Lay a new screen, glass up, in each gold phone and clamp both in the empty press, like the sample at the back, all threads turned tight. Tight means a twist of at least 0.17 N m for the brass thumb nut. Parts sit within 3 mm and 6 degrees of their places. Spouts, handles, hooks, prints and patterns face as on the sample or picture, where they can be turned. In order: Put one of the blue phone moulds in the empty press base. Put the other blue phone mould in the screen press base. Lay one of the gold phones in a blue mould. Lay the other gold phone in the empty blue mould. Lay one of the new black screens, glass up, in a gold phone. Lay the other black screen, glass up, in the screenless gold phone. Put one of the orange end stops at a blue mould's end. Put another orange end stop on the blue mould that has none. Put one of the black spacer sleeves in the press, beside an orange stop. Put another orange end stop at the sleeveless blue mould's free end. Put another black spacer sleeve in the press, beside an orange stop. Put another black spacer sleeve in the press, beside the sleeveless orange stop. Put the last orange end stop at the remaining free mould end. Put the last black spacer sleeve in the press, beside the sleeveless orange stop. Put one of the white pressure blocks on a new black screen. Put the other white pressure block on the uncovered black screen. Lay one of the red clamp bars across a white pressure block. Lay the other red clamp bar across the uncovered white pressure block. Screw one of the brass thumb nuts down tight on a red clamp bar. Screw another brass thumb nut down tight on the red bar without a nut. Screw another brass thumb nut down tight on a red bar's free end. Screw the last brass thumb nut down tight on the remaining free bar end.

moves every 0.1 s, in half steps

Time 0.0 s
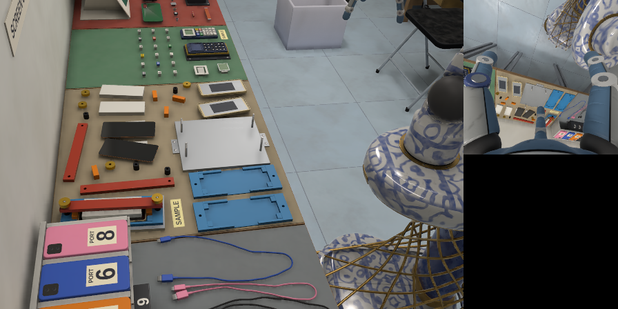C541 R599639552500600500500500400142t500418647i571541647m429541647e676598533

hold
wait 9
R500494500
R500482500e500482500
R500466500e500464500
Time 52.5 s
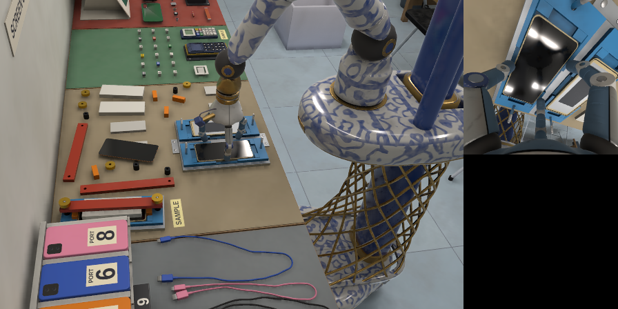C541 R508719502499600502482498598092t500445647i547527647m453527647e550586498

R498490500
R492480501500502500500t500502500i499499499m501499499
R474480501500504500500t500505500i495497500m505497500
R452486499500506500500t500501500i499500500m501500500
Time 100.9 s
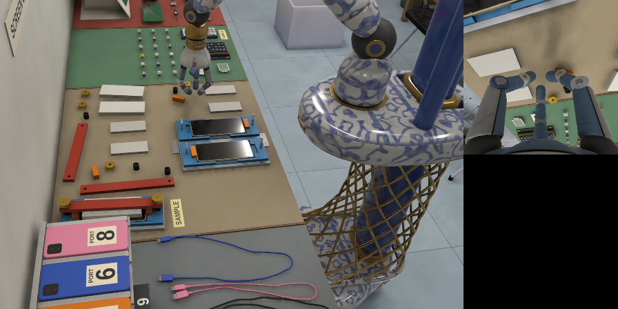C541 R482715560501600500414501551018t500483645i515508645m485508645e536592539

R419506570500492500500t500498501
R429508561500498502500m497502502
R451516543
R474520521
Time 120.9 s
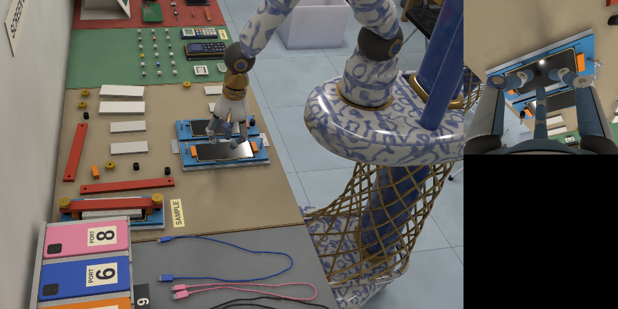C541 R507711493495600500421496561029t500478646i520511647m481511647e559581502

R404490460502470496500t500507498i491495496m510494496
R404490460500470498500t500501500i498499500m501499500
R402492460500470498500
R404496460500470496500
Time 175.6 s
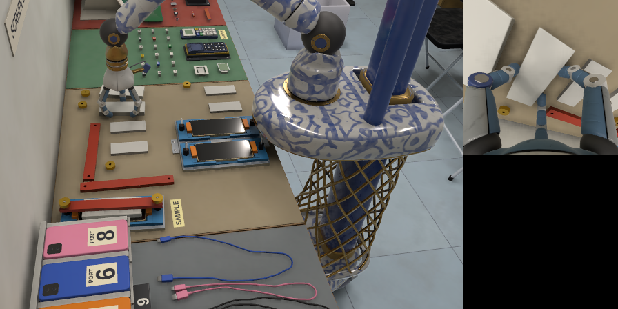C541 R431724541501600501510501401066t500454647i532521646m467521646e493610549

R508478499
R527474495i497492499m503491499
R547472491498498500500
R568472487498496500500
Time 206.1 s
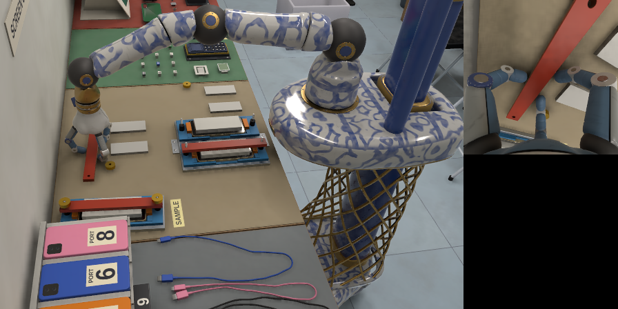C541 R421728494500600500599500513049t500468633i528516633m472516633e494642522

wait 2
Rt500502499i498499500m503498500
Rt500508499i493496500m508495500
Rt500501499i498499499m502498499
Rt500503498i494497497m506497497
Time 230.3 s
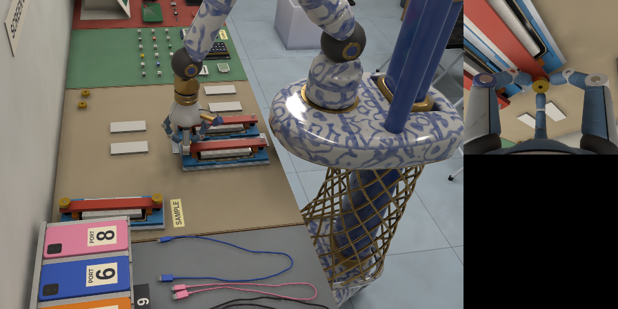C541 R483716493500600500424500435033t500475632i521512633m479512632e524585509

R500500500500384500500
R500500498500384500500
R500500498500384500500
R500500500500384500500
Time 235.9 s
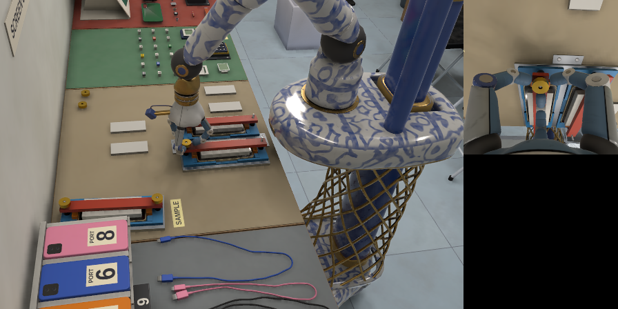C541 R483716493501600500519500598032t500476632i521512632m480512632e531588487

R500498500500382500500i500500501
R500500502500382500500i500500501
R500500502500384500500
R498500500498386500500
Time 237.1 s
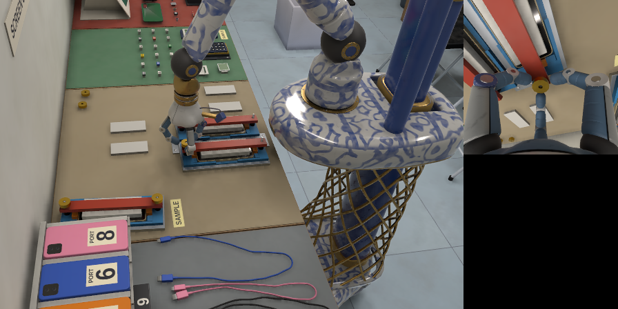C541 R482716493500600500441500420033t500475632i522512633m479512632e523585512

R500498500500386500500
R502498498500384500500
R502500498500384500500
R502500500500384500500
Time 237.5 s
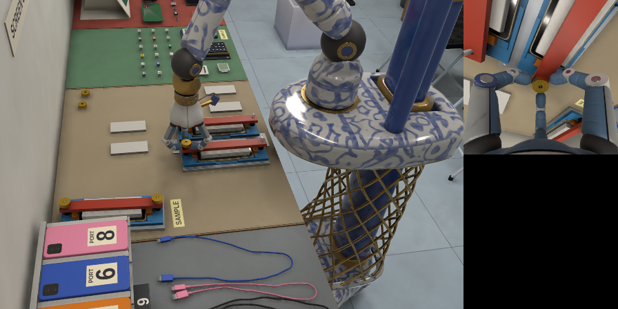C541 R483716493500600500526500403033t500475632i522512633m479512632e521586520

R500500500500384500500
R500500500500384500500
R502500500500384500500
R502500500500384500500
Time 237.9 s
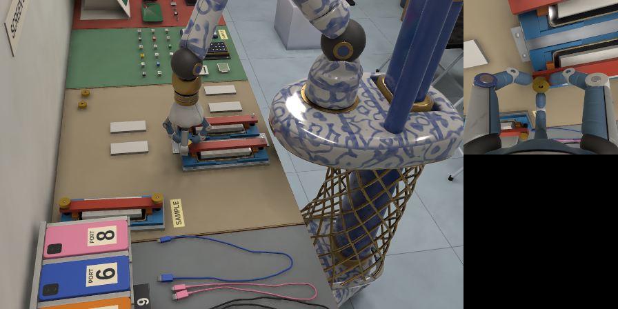C541 R483716493500600500591499459033t500475632i522512633m479512632e518589529

R502502502500382500500
R500502502500384500500t500503500i497499500m502499500
R500502500500382500500t500505500i496498500m504498500
R500502500500392502500i496497500
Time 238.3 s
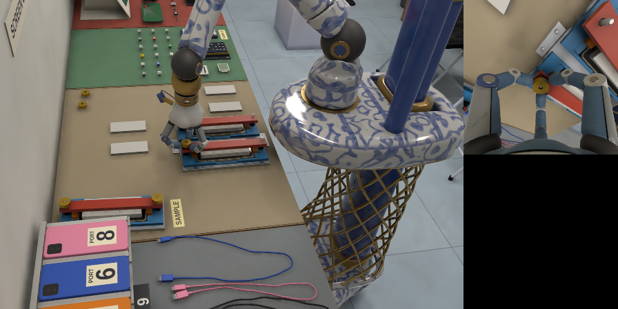C541 R483716493500600500589500545027t500479632i519511633m481511632e515593537

R502502500500432502500t500504500i496497500m504498500
Rt500503500i496497500m504498500
R500500500t500498500i495498500m504498500
Rt500499500i499499499m500499500
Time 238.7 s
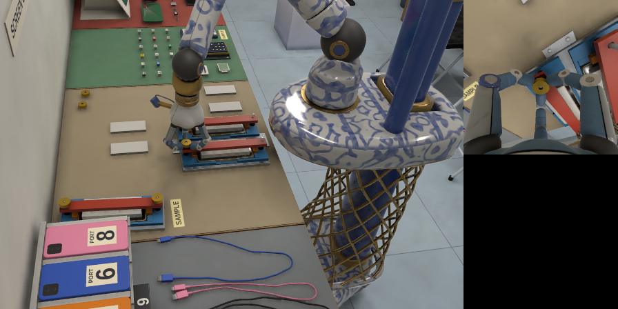C541 R483717493500600500579500562023t500479633i516509634m484510633e515594540

R500500500500508498500t500503498i495497496m504497497
R500500500500550498500t500507496i491495493m508495494
R500500498500594500500t500508495i489494492m511494492
R500500500500614500500t500507496m510495493
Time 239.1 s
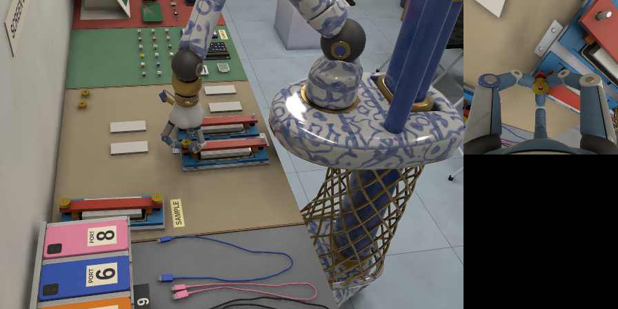C541 R483717493501600500598499518020t500481631i516508632m485508631e516593536

R498498500500616500500m509495495
R498498500500616500500i489495494
R498498500500618500500
R498498500500616500500m509495494
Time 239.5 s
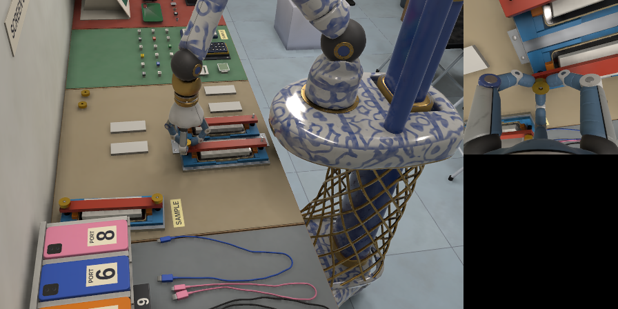C541 R483717493501600500582499443020t500481631i516509632m485508632e518589528

R500498500500616500500
R500498500500616500500
R498498500500618500500
R498498500500618500500
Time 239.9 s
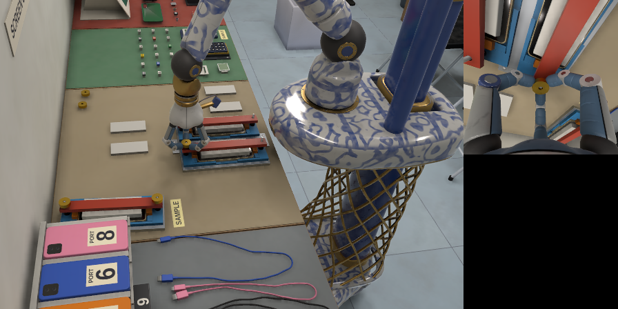C541 R483717493500600500496500400020t500481632i516509632m485508632e520586519

R498498502500616500500
R500498502500616500500
R500498502500618498500
R500498502500616498500
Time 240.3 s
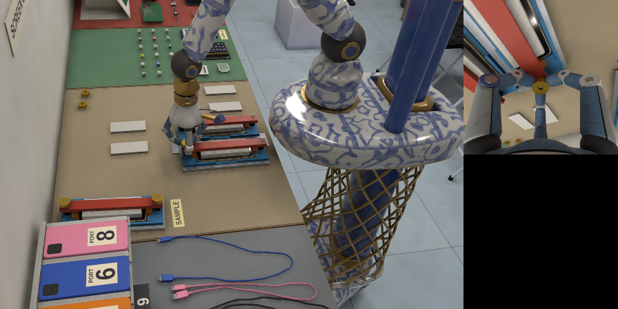C541 R483717493501600500419500441020t500481632i516509632m485508632e523585511

R500498502500616500500i489495493m509496494
R500498500500616500500
R500498500500616500500
R500498500500616500500
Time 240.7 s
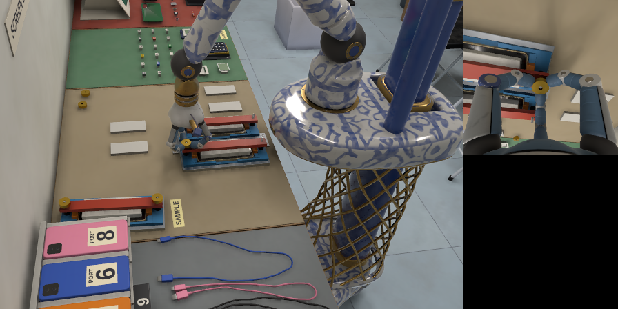C541 R483717493500600500403500526020t500481632i516509632m485508632e525585503

R500498500500616500500
R500498500500618500500
R502498500500616500500
R502498500500616500500
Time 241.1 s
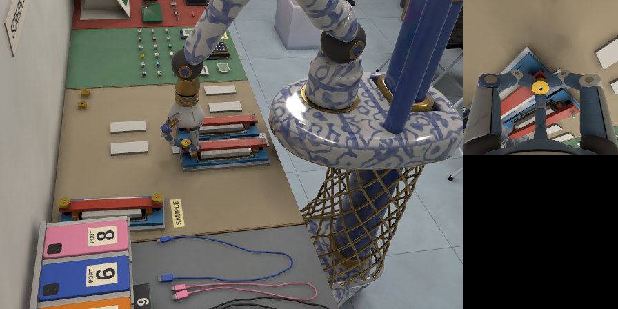C541 R483717493500600500460500592020t500481632i515509632m485508632e528586495

R500498500500616498500e515512453
R500498500500614498500
R500498500500616500500m510497494
R500498500500616500500
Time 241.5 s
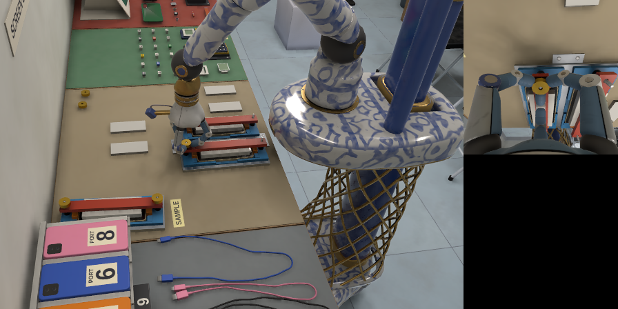C541 R483717493500600499546501589020t500481632i515509632m485509632e531589486

R500498500502618500500t500505497i492496495m508498496
R500498498502618498500t500502499i497499499m503499499
R500498500500608500500t500499500i500501500m499500500
R500498500500562500500t500498500i501500500
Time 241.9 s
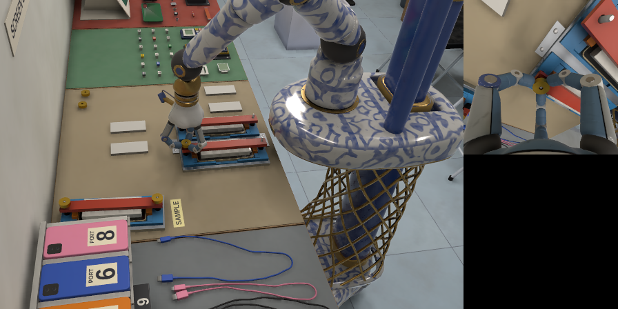C541 R483717493500600500595500532022t500481632i517510633m484510633e534593477

R502498500500508500500t500498499i501501499m498500499
R500500500500452500500t500498499i501501499m498501499
R500498502500410500500t500496500i504503499m495502500
R500496502500390500500i505503500
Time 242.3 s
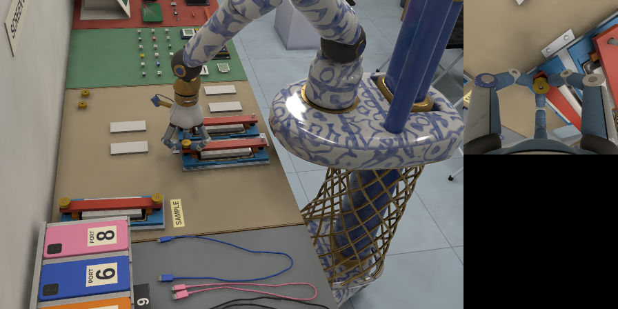C541 R483716493500600500576500565029t500477631i519512632m480511632e533591480

R502496502500384500500t500497501i504502500m497502501
R502498502500382500500
R500498502500384500500
R498500500500382500500
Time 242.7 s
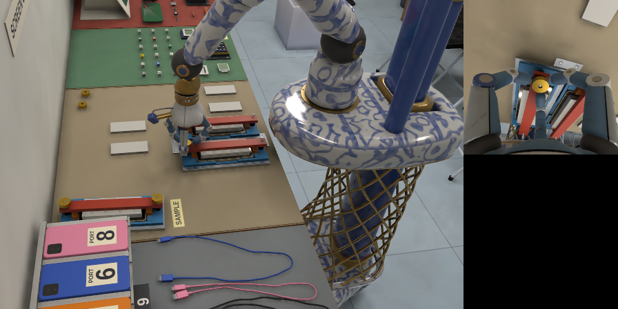C541 R483716493500600500497500600034t500475632i522513632m479512633e530588489

R498500500500384500500i500499500
R500500502500382500500
R500498502498382500500
R500498500498384500500
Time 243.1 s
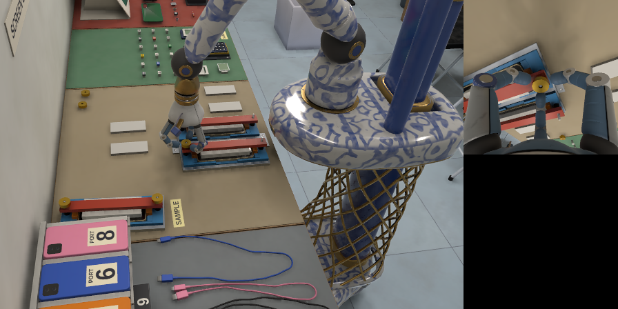C541 R483716493500600500420500559034t500475632i522512632m479512633e528586497

R498500500500384500500
R498500500500384500500
R500498500500384500500
R500498500500384500500
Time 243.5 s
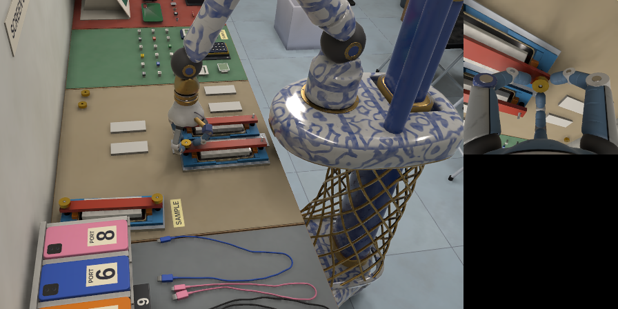C541 R483716493500600500403500474034t500475632i522512632m479512633e525585505

R500500500500384500500
R500500498500384500500
R500500498500384500500
R500500500500386500500
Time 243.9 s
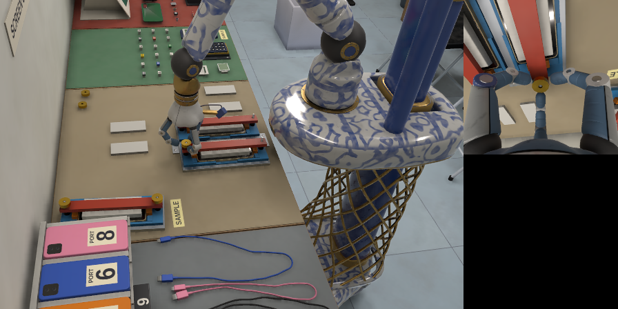C541 R483716493500600500450500413034t500475632i522512632m479512633e523585513

R500500500500384500500
R502500500500382500500
R502500498500384500500
R502500498500386500500
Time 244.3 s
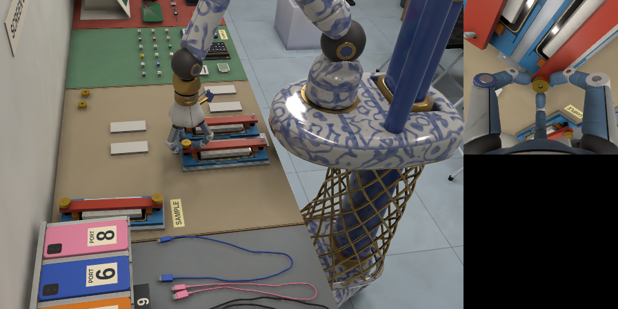C541 R483716493500600500547500411034t500475632i522512632m479512633e520587522

R500500500500386500500
R502500502500384500500
R502500500500384500500
R502500500500384500500
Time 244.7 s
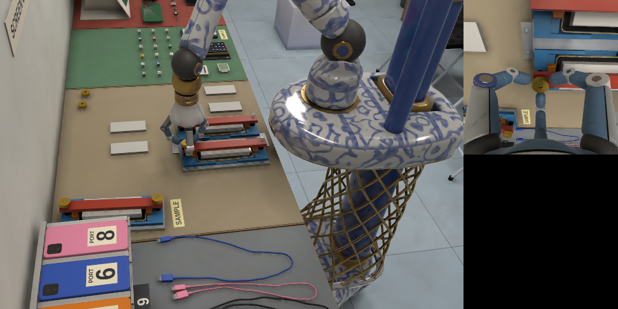C541 R483716493501600500598499481034t500475632i522512632m479512633e518589530

R500502500500384500500t500503500i498499500m503499500
R500502502500384500500t500505500i496498500m504498500
R500502502500392500500i496498500m504498500
R502502500500434500500t500504500i496498500m504497500
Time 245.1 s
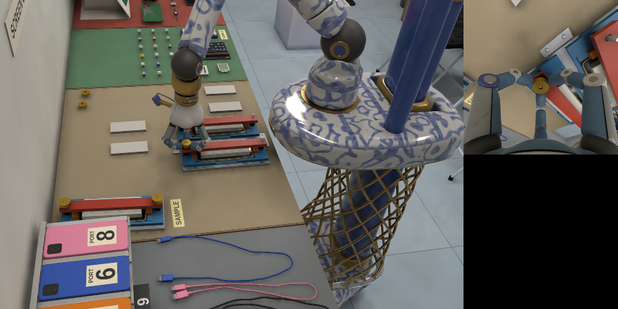C541 R483716493501600500581499558026t500479632i519510632m482511633e515594539

R500500500500478502500t500503500i496498500m504497500
R500500500t500503500i496498500m504497500
Rt500499500i498499499m502499499
R500500500500508498500t500502497i495497496m506497495
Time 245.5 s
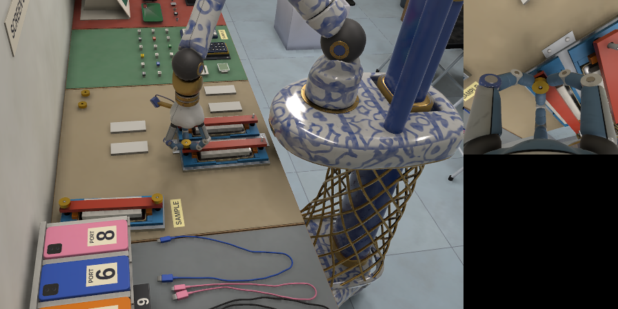C541 R483717493500600500579500561023t500480633i517510633m484509633e515594540

R500500500498550498500t500506496i491495494m510495493
R500500498498594500500t500507495i490494493m510494492
R500498498500614500500
R498498498500618500500t500506497i491495494m509494494
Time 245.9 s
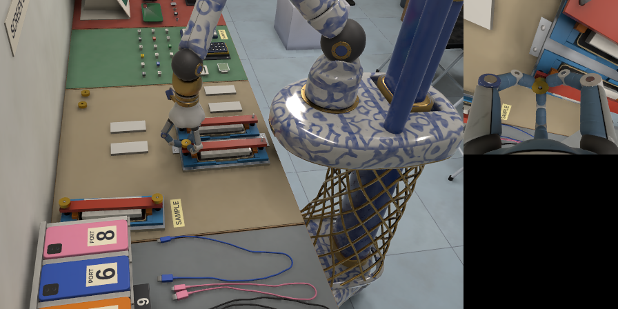C541 R483717493501600500600499496020t500481631i516508631m486509632e516591534

R498498500500616500500m508494494
R498498500500618500500
R498498500500616500500m508493494
R498498500500616500500
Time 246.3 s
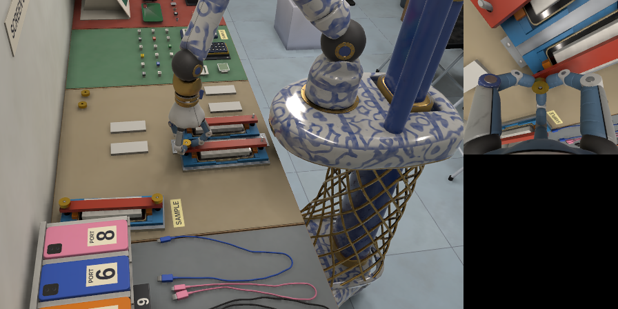C541 R483717493500600500559500419020t500481631i516508631m486509632e519588525

R498498500500616498500
R498498502500616498500
R498498502500616500500
R500498502500618500500
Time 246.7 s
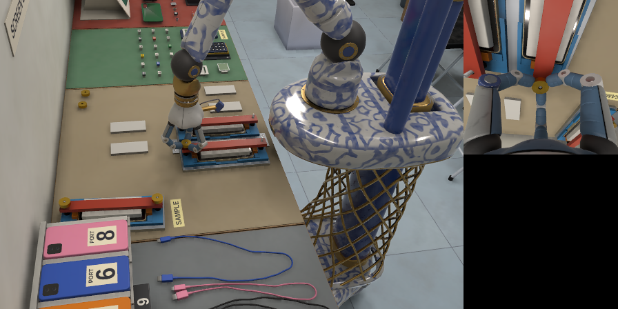C541 R483717493500600500474500404020t500481632i516508632m486509632e521586517

R500498502500616500500
R500498502500616498500
R500498502500618500500
R500498502500616500500
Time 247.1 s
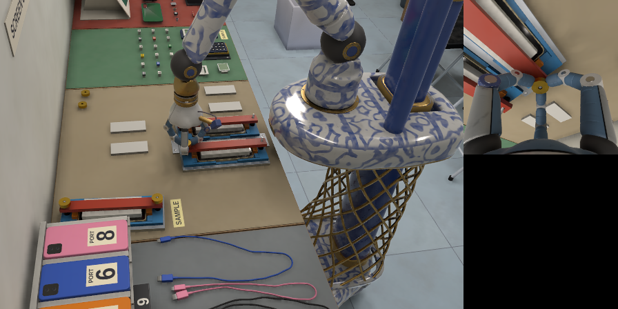C541 R483717493500600500408500460020t500481632i516508631m486509632e523585509

R502498502500616500500m507493494
R502498502500616500500
R502498500500616500500
R502498500500618500500
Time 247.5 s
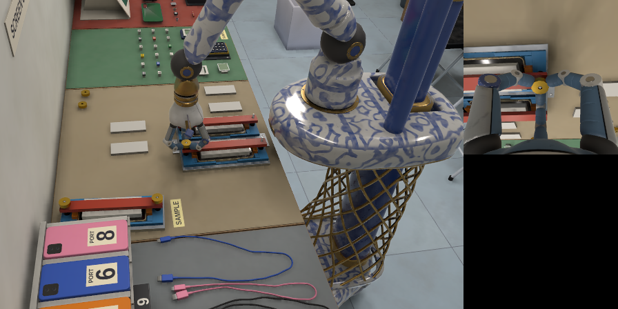C541 R483717493500600500411500547020t500481632i516508631m485509632e526586501

R502498500500616500500
R502498500500616500500
R502498500500618500500
R502498500500618500500
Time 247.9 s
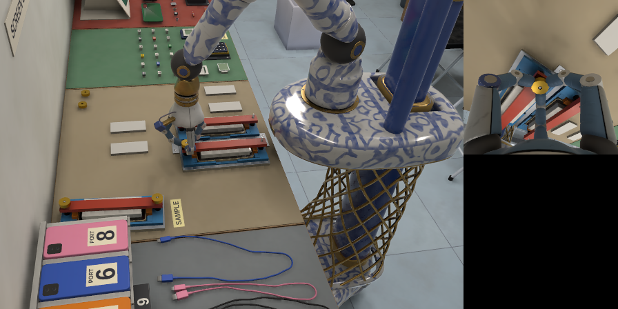C541 R483717493501600500482500598020t500481632i516509631m485508632e528587493

R502498498500616500500
R500498498500616500500
R500498498500618500500
R500498498502616500500t500505497i493496496m506494496
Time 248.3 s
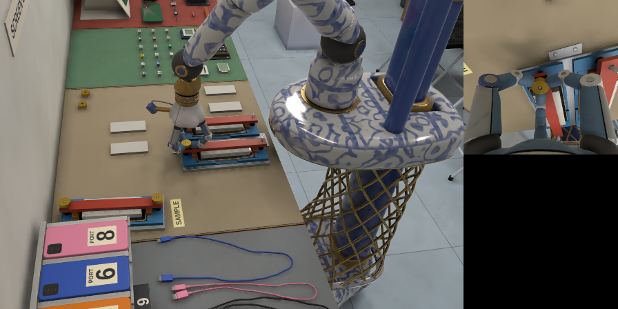C541 R483717493500600499566500575020t500481632i516509631m485509632e531590485

R500498498502616498500t500502499i498499499m502498499
R500498498500606498500t500499500i501500500m500500499
R498498498500564500500t500498500i501500500m499500500e511514471
R500498500500508500500t500498500i501501499m498500499
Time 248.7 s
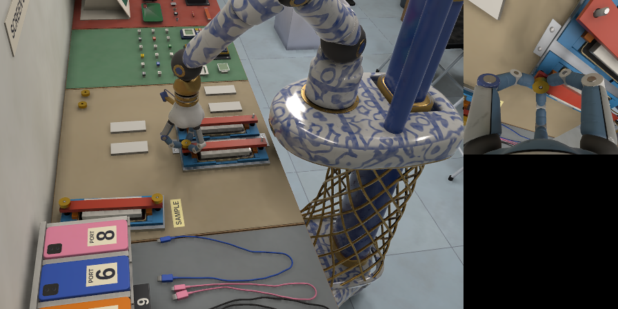C541 R483717493500600499597500525024t500479632i518510633m484510632e534593477

R500498500500454500500t500497499i501501499m498500499
R500498502500412500500t500496500i503502499m496502499
R500496502500392500500t500497500m497502500
R500496502500388502500m497502500
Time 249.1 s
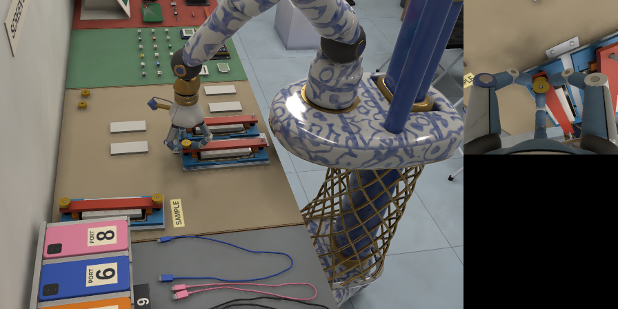C541 R483716493501600500561500579031t500476632i521511632m480511632e532591482

R500498502500386502500i501501501m498501501
R500500502500384500500t500504501i498500501m502499501
R500502500500386500500t500506501i497498501m503498501
R500502500500396500500i496498501m504498501
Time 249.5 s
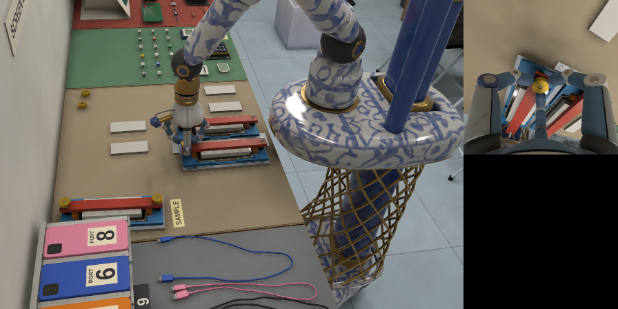C541 R483716493500600500479500598026t500480633i519511633m482510633e530587490

R500502500500434500500t500504500i496497500m504498500
R500500502500478500500t500498500i495498500m505498500
Rt500499499i499500499m501500499
Rt500502498i496498497m504498497
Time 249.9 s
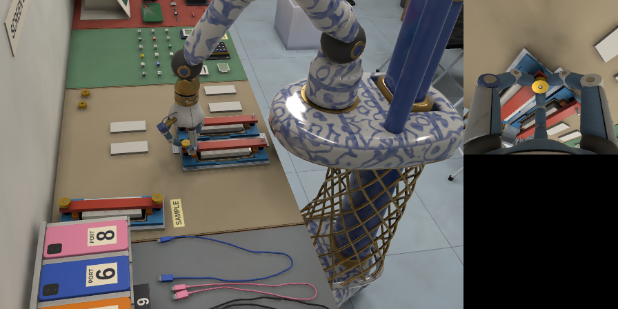C541 R483717493500600500460500592023t500479633i517510633m484509633e529587493

R500500500500510500500t500506497i493496495m507496495
R500500500500550500500t500506497i492495495
R502498500500592500500
R502498498500610500500t500506497m506495496
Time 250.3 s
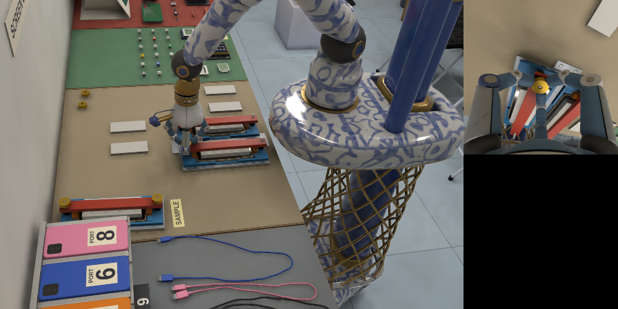C541 R483717493500600500506500600021t500481632i516509632m485509632e530588490

R500498498500614500500i491495495m507494495
R500498498500614500500t500507496i490495494m508494494
R500498498500614500500t500506497i492496495m507495496
R500498498500614500500t500502499i498498499m502498499
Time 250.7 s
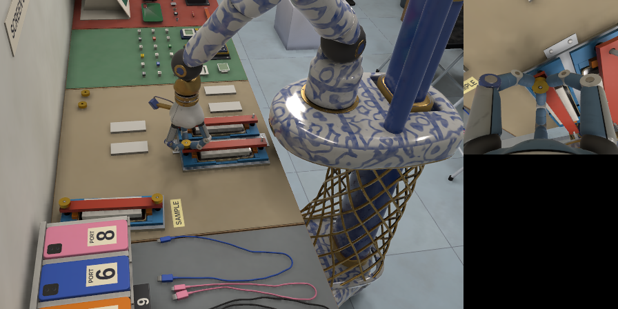C541 R483717493500600500581500559020t500481632i516509632m485509632e532591481

R500498498500606500500t500499500i501500500m499500500
R498500500500562500500t500498500i501500500m499501500
R500500500502510500500t500498499i501501499m498501499
R500498500502454500500t500497499i502501499m498501499
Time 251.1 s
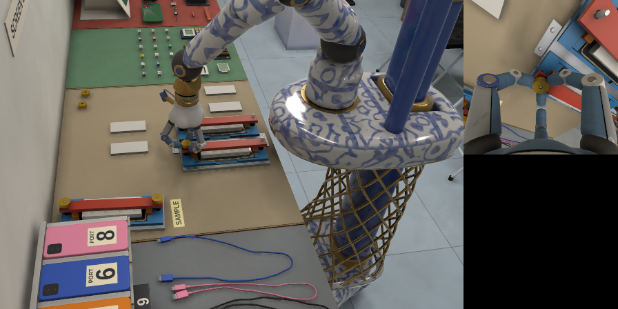C541 R483717493500600500595500531025t500479632i518510633m484510632e534593477

R500498500500410500500t500496500i504502500m496502500
R500496502500392500500m497501500
R500496502500388500500m496501500
R500498502500386500500i501501500
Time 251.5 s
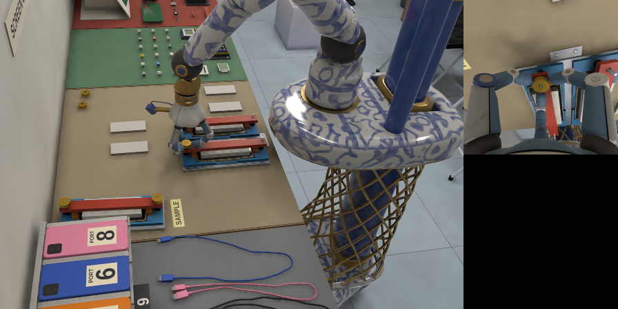C541 R483716493500600500542500591032t500475632i522512633m480512632e532589484

R500498502500386500500m498501501
R500500502500384500500
R500500500500384500500
R500500500500386500500
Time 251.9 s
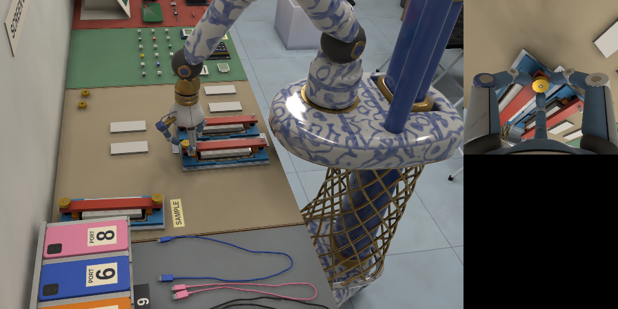C541 R483716493500600500456500590034t500475632i522512633m479513633e529587492

R498498500500386500500
R498498502500386500500
R498500502500386500500
R500500500500386500500
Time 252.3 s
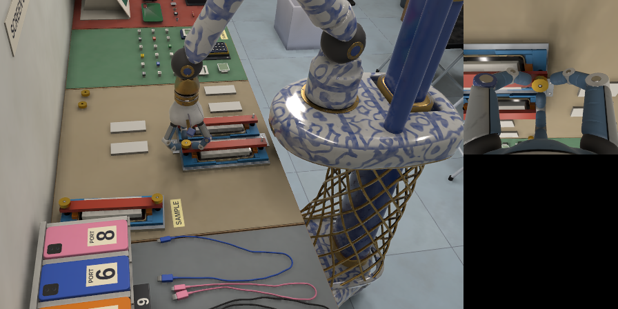C541 R483716493500600500406500533034t500475632i522512633m479513633e527585501

R500498498500388498500
R500498500500386498500
R500500500500386500500
R500502500500386500500
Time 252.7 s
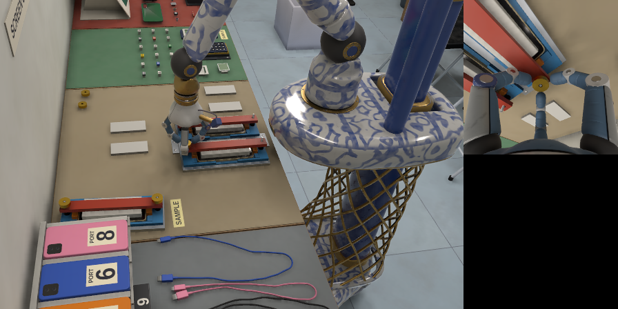C541 R483716493500600500420500440034t500475632i522512633m479513633e524585508

R500502498500386500500t500503501i497499500m503498500
R500502498500386500500t500505501i496498500m505497500
R502502500500394500500i496498500
R500502500500434500500t500504500i496497500m505497500
